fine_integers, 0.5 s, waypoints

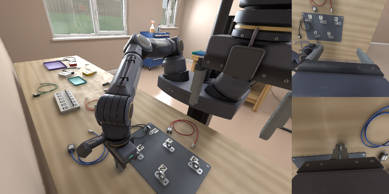R 624 59 19, 0 0 -100, 1 -100 0, 7. L 514 249 292, 0 0 -100, 0 100 0, 110. Base. Camera 751 281 426, -61 -60 -51, -72 69 5
62434,5900,1936,-31379,-81,-4,734,51371,24908,29212,-2,-31398,17,11000,0,0,0

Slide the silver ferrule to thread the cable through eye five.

62426,5869,1952,-31376,-83,-19,4435,51376,24895,29208,-1,-31407,4,11000,11,14,-1
